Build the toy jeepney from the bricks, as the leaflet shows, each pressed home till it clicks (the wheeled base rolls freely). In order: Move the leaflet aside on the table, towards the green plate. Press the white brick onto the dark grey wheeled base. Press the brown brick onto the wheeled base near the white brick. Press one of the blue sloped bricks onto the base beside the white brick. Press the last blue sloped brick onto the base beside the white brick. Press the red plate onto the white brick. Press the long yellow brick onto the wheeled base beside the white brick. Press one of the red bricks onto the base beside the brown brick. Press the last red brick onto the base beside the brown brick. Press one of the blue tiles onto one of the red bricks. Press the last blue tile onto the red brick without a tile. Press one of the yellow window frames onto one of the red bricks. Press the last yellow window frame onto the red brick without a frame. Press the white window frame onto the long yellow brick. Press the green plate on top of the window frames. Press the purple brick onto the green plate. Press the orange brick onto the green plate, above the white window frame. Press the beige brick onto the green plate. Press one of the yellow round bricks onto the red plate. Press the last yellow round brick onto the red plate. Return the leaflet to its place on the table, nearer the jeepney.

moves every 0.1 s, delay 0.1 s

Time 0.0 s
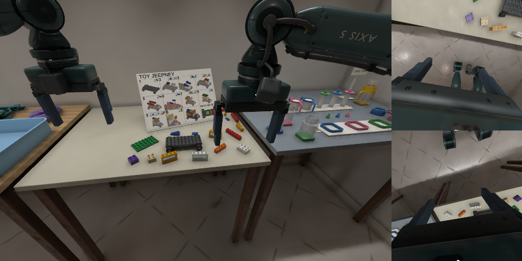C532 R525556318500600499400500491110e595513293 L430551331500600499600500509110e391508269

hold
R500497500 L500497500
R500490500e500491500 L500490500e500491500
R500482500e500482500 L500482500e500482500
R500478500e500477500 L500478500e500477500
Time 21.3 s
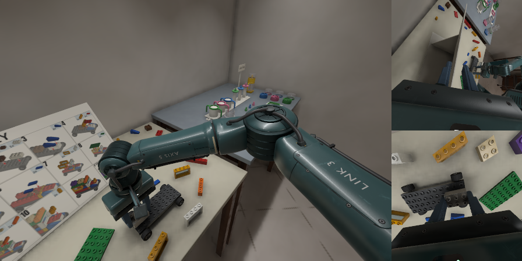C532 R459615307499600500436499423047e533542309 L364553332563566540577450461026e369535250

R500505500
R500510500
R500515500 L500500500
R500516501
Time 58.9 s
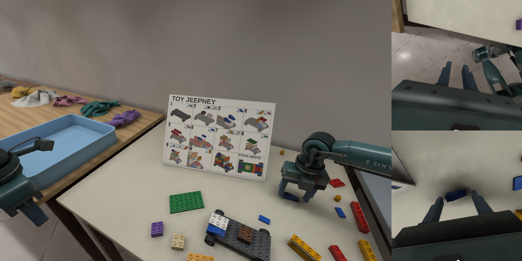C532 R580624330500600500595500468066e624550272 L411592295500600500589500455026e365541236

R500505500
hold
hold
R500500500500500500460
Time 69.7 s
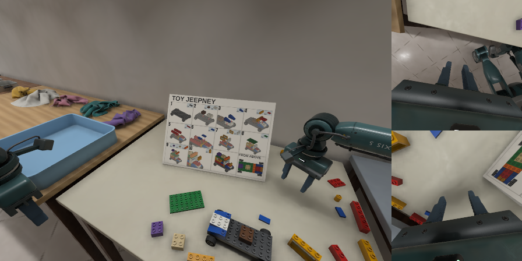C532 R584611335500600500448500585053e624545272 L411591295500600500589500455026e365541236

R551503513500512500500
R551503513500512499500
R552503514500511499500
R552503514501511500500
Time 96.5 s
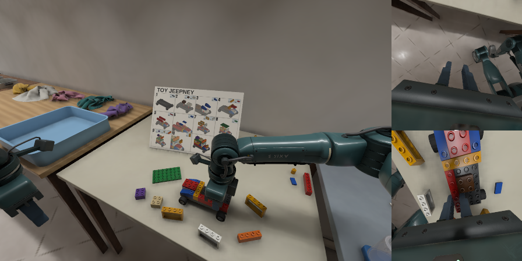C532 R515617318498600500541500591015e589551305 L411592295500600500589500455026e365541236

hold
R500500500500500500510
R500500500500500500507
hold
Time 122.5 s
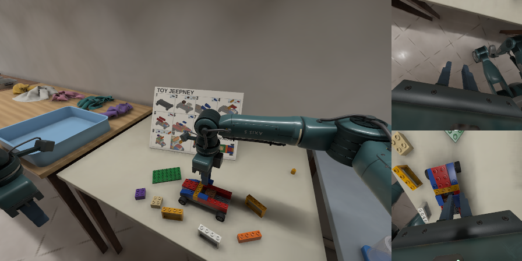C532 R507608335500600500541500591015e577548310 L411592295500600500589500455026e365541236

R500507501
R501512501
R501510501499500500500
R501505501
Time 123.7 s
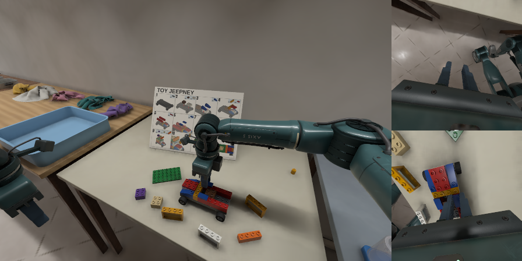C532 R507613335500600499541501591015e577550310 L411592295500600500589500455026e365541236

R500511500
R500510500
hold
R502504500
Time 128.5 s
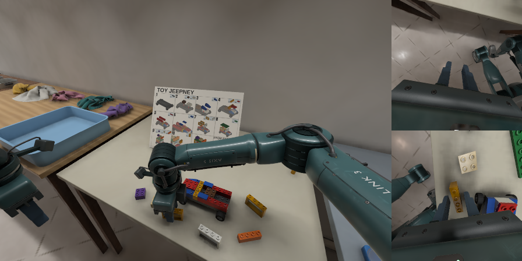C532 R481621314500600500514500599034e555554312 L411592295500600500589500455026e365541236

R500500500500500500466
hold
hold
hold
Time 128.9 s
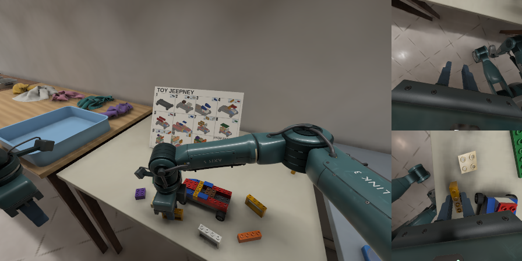C532 R481621314500600500514500599015e555554312 L411592295500600500589500455026e365541236

hold
hold
hold
hold
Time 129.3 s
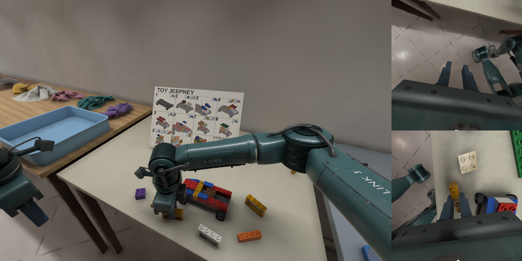C532 R481621314500600500514500599015e555554312 L411592295500600500589500455026e365541236

R517488502501503500500
R534476504501507500500
R542469505500510500500
R542470505499511499500
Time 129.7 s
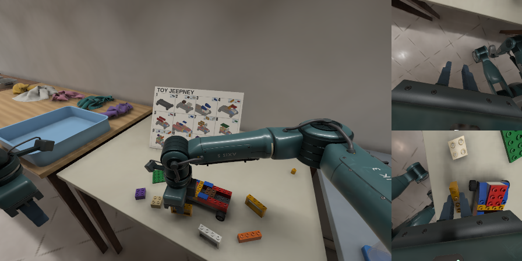C532 R492613316500600501522499597015e567549312 L411592295500600500589500455026e365541236

R542471505499511499500
R542474505500511499500
R539485504500510499500
R533496504500508499500
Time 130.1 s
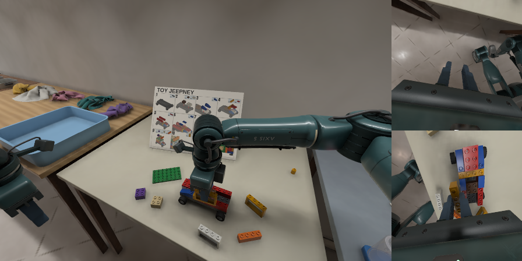C532 R510602318501600501537499593015e584544308 L411592295500600500589500455026e365541236

R520502502499505500500
hold
hold
hold
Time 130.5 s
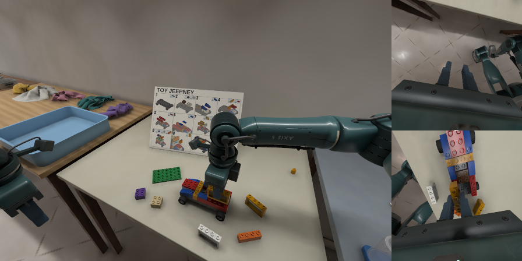C532 R515603318501600500541500591015e588545306 L411592295500600500589500455026e365541236

R501506500
R502511500
R501510500
hold
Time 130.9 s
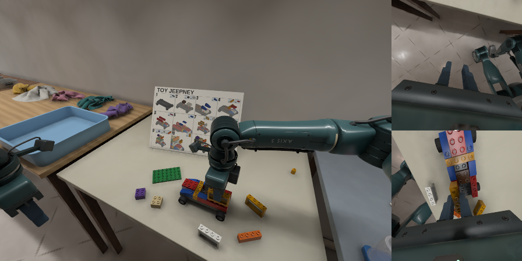C532 R515606318501600500541500591015e589546305 L411592295500600500589500455026e365541236

R500501500
R500501500
hold
hold
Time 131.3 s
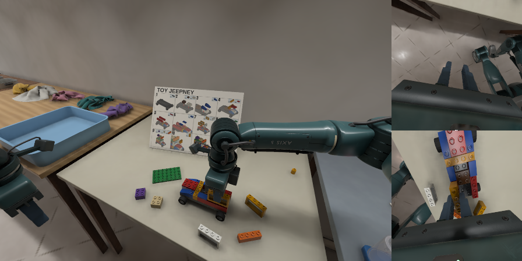C532 R515606318501600500541500591015e589546306 L411592295500600500589500455026e365541236

R499500501
hold
R499502500
R500505500
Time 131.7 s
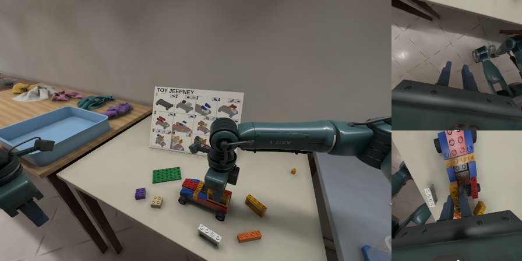C532 R515607319501600500541500591015e588547306 L411592295500600500589500455026e365541236

R500510500e501500500
R500513500e500503500
R501513500500500500500e500504500
R501511500e500504500
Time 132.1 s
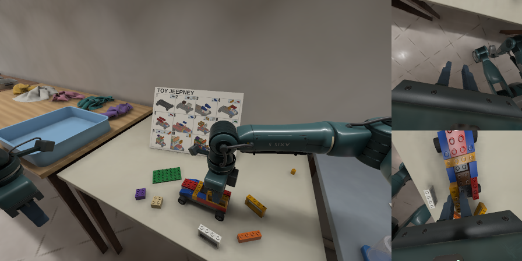C532 R514608319500600500541499591015e588546306 L411592296500600500589500455026e365541237

R502506500e501502500
R502501499
hold
R501500500
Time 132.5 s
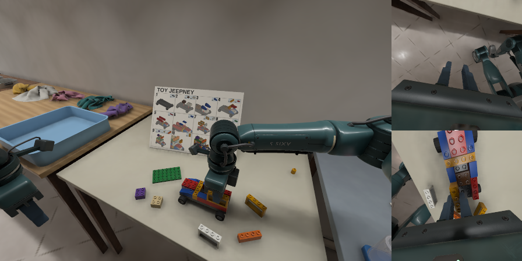C532 R515608319500600500541499591015e588546306 L411592295500600500589500455026e365540236

hold
hold
hold
R500500500500500500510
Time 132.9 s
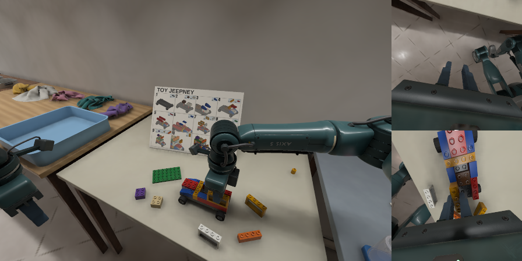C532 R515608319500600500541500591015e588546306 L411592295500600500589500455026e365540236

R500500500500500500507
hold
hold
hold
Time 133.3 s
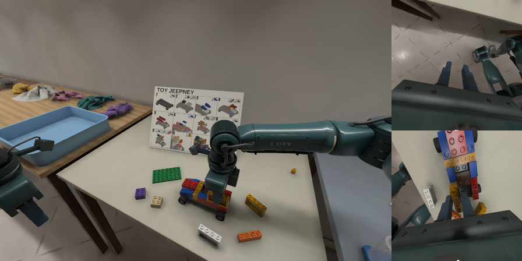C532 R515608319500600500541500591022e588546306 L411592295500600500589500455026e365540236

hold
R499479500
R503462500500501500500
R522473503500509500500
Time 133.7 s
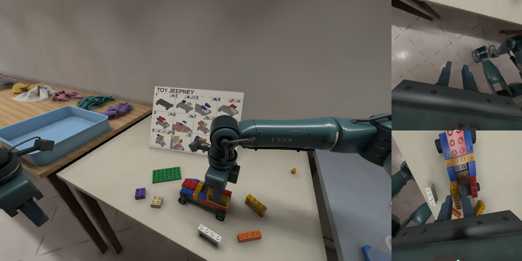C532 R515600319500600500542499591022e589542305 L411592295500600500589500455026e365540236

R544497505500518500513
R556510507500523501500
R555513507500523501500
R547521506500521500500
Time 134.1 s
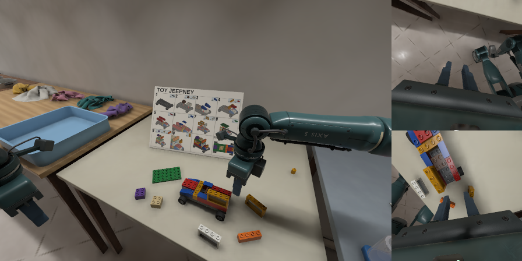C532 R536601321500600500566500575035e606544294 L411592295500600500589500455026e365540236

R537527505500518500500
R521520502500511500500
R507508501
hold
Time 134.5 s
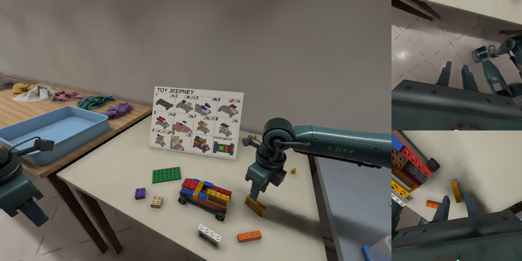C532 R546609323500600500578500562035e613547288 L411592295500600500589500455026e365541236

hold
R500499500
hold
R500499500
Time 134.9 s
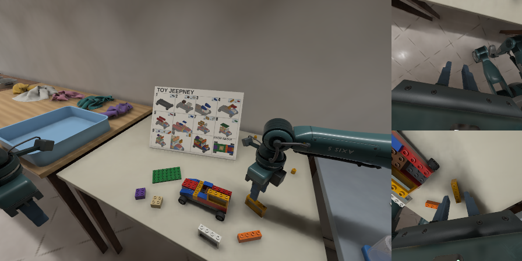C532 R546609323500600501578500562035e613547288 L411592295500600500589500455026e365540236

hold
R500499501
hold
hold
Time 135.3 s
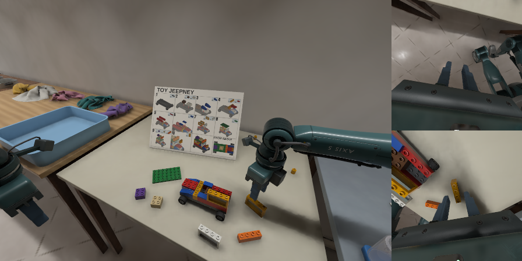C532 R546608323500600501578500562035e612547288 L411592295500600500589500455026e365540236

hold
R501510497
R501520494e502504498
R501527495
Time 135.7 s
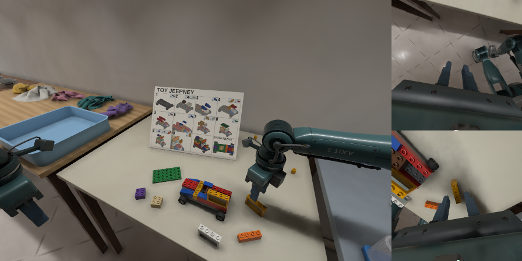C532 R546612322500600500578500562035e613548288 L411592295500600500589500455026e365540236

R500527499
R500519500
R500509500
R500502500500500500500
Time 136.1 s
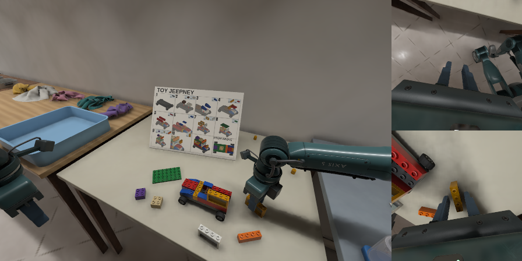C532 R546620321500600500578500562035e612551288 L411592295500600500589500455026e365541236

hold
R500500500500500500466
hold
hold
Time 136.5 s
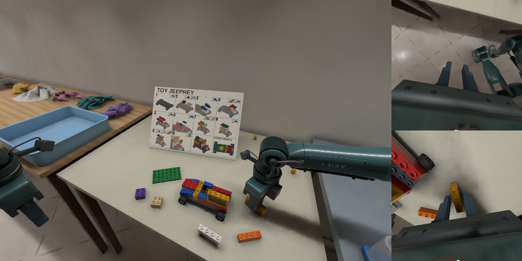C532 R546621321500600500578500562020e612551288 L411592295500600500589500455026e365541236

hold
hold
hold
hold
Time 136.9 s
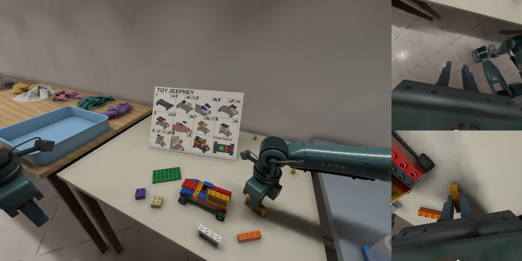C532 R546621321500600500578500562015e612551288 L411592295500600500589500455026e365541236

hold
hold
hold
hold
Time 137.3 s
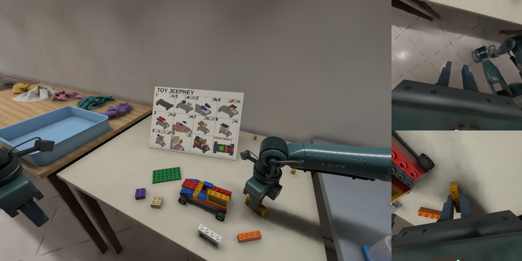C532 R546621321500600500578500562015e612551288 L411592295500600500589500455026e365541236

R500501500
hold
hold
R497480501500494500500
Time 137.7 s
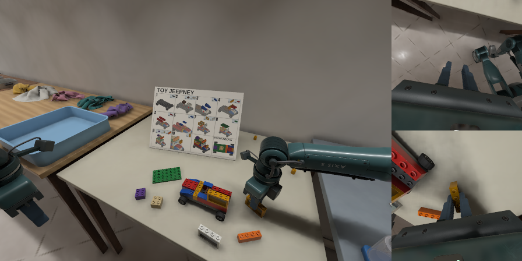C532 R546621321500600500578500562015e612551288 L411592295500600500589500455026e365541236

R493460502500488500500
R480456506500484500500
R468465510499483500500
R459474513499482499500
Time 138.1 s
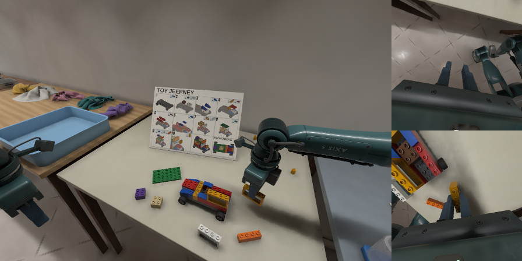C532 R538605324500600500563500577015e607546294 L411592295500600500589500455026e365541236

R456482513500482499500e463489528
R458495512501484500500e464495524
R466507511500486501500e469500518
R480509507500492501500e482504510
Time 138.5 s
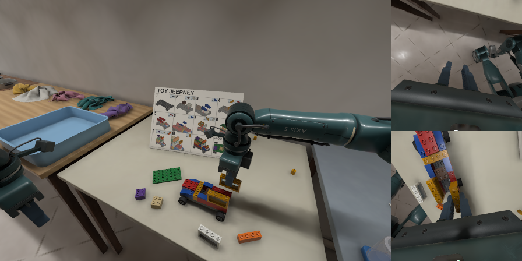C532 R521602329500600500543500590015e592544304 L411592295500600500589500455026e365541236

hold
R500501500501500500500
hold
R501501500
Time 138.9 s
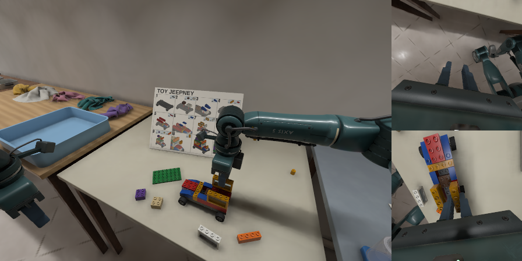C532 R519604329500600500541500591015e590545305 L411593295500600500589500455026e365541236

R502506500
R502511500
R501509500
R501505500
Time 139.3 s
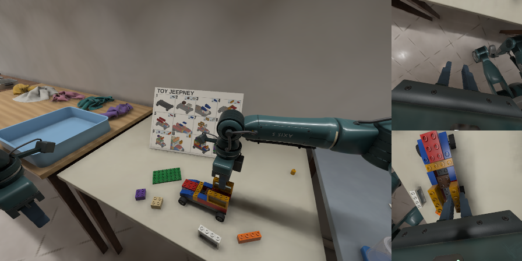C532 R520607329500600500541500591015e591547304 L411593295500600500589500455026e365541236

hold
hold
hold
R499500500
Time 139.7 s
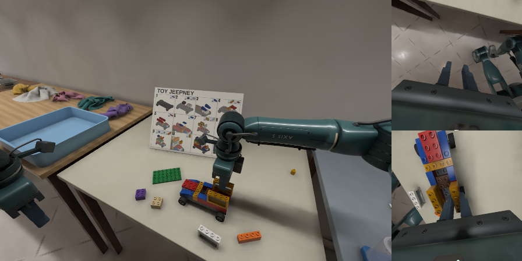C532 R520608329500600500541500591015e591547304 L411593295500600500589500455026e365541236

R498500500
R498501500
R499504500
R500510501
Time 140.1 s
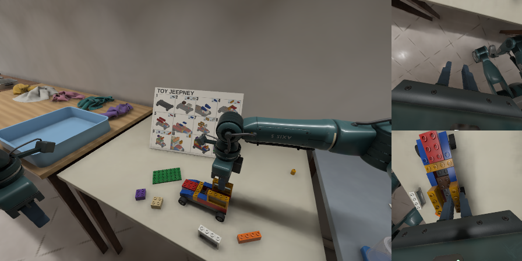C532 R520608330500600500541500591015e590547305 L411593295500600500589500455026e365541236

R500514500
R501514500
R502511500
R502506499
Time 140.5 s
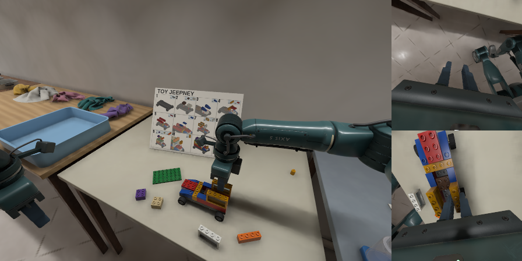C532 R519609330500600501541500591015e590548305 L411593296500600500589500455026e365541237

R502501499
hold
R501500500
hold
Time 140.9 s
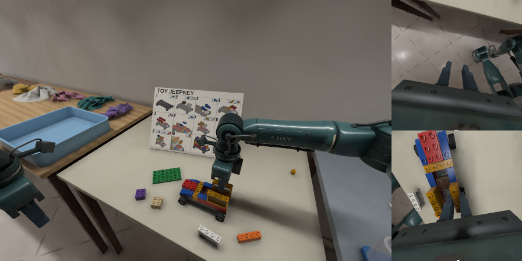C532 R520609330500600501541500591015e591548305 L411593295500600500589500455026e365541236

R500500500
hold
R500500500500500500510
R500500500500499500507
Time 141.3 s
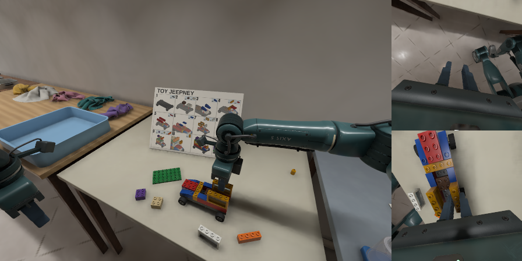C532 R520609330500600501541500591020e591548304 L411593295500600500589500455026e365541236

hold
hold
hold
hold
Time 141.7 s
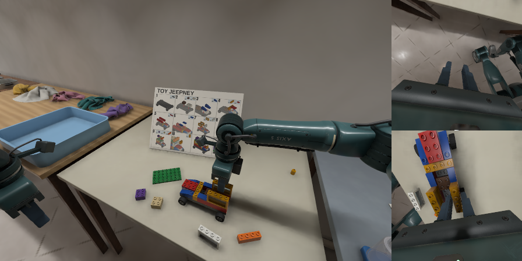C532 R520609330500600501540500592022e591548305 L411593295500600500589500455026e365541236

R500479500
R499462497500501500500
R493472483500502500500
R487495468499504500513
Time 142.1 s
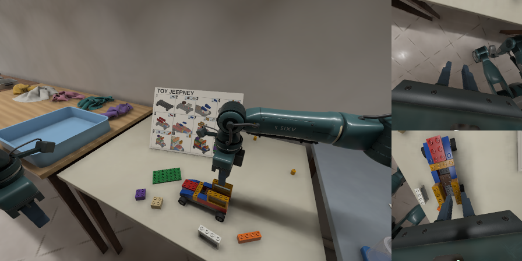C532 R519599327500600501542499591022e591543304 L411593295500600500589500455026e365541236

R484507461499505500500e493499503
R483509459500505500500
R483509459500504500500
R484511461500504500500
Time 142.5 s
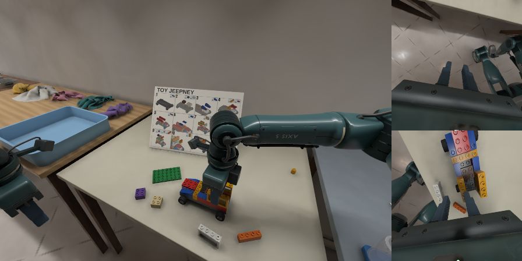C532 R512601310500600501548500588035e587542306 L411592295500600500589500455026e365541236

R487519467499504500500
R490524476499504500500
R494518486
hold
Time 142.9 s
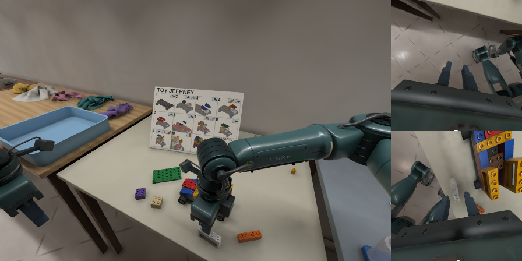C532 R507609299500600500552500585035e582547308 L411592295500600500589500455026e365541236

hold
R501500501500500500500
R501503501
R501516500
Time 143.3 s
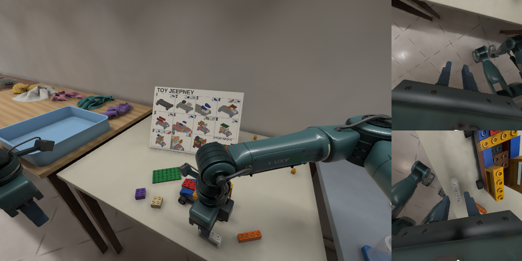C532 R508609299500600500552500585035e582547308 L411592295500600500589500455026e365541236

R501528500
R501527500
R501518500
R500510500
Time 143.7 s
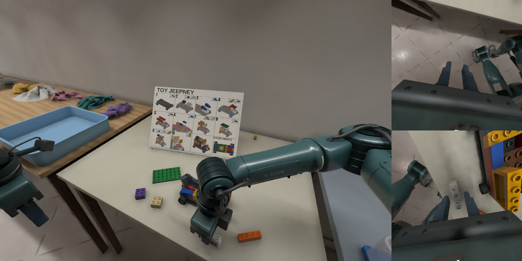C532 R508619299500600500552500585035e582553308 L411592295500600500589500455026e365541236

R500505500
hold
hold
R500500500500500500466
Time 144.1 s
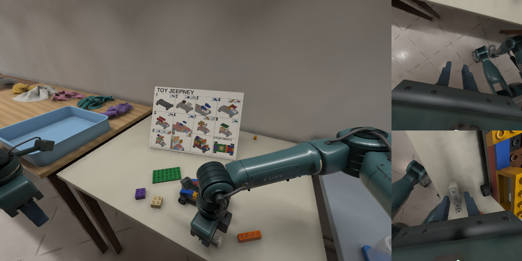C532 R508620299500600500552500585035e582553308 L411592295500600500589500455026e365541236

hold
hold
hold
hold
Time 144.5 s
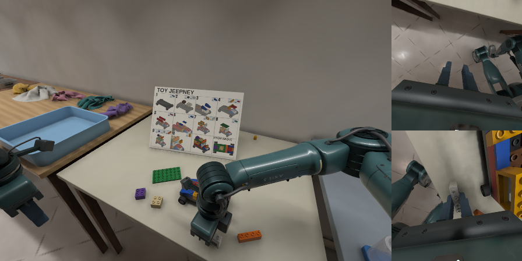C532 R508620299500600500552500585015e582553308 L411592295500600500589500455026e365541236

hold
hold
hold
R500500500500500500520
